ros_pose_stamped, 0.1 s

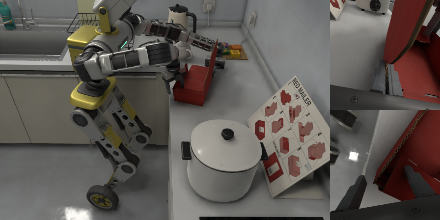R 343 77 67, 12 10 -99, 68 71 16, 70. L 501 279 54, -2 -96 -28, -100 2 0, 2. Base. Camera 573 -1060 896, -18 74 -64, 97 26 2
right_pose: {position: {x: 0.3429, y: 0.0768, z: 0.0672}, orientation: {x: 0.373, y: 0.925, z: 0.069, w: 0.039}}
right_gripper: {position: 0.0703}
left_pose: {position: {x: 0.5006, y: 0.2793, z: 0.0537}, orientation: {x: 0.559, y: -0.571, z: 0.419, w: 0.432}}
left_gripper: {position: 0.0024}
base: {forward: 0.0000, left: 0.0000, turn_left: 0.000}

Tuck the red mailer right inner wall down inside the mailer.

right_pose: {position: {x: 0.3402, y: 0.0825, z: 0.0658}, orientation: {x: 0.440, y: 0.895, z: 0.064, w: 0.043}}
right_gripper: {position: 0.0699}
left_pose: {position: {x: 0.4997, y: 0.2788, z: 0.0466}, orientation: {x: 0.560, y: -0.566, z: 0.421, w: 0.435}}
left_gripper: {position: 0.0000}
base: {forward: 0.0001, left: 0.0001, turn_left: 0.000}
